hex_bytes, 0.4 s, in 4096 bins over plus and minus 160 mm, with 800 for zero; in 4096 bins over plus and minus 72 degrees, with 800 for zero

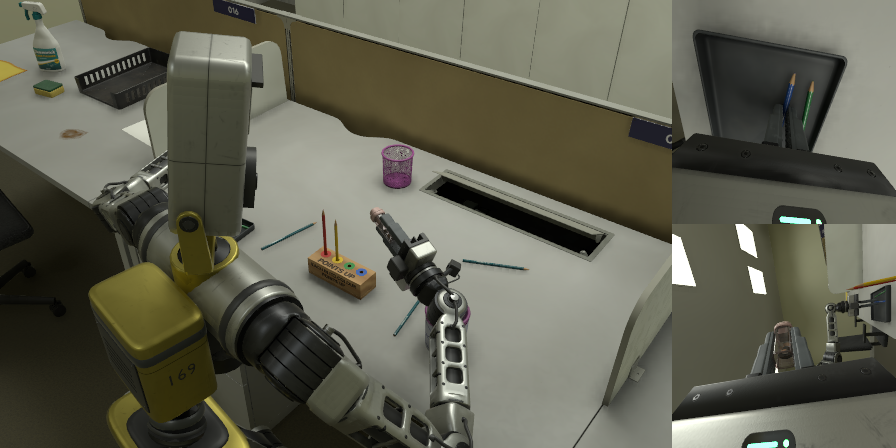R 68 782 1053, -49 -33 80, -22 94 26, 21. L -388 1034 1452, 0 100 0, 65 0 76, 6. Base. Camera 1053, -2 59 80, 100 4 0

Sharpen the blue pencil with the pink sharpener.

7D183A8157C27B5442E357688755AB7ED80688DFF0800800800
